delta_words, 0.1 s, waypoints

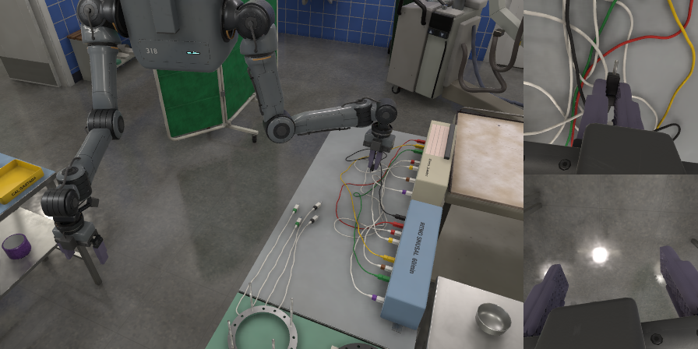R -523 895 724, 0 100 0, -98 0 19, 94. L 375 922 1133, -7 99 -12, -87 0 50, 11. Base. Camera 996, -2 65 76, 100 3 0

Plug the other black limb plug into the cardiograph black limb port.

R right 0 L right 26 up 1 away 18 ccw 17 close 11 B500500500
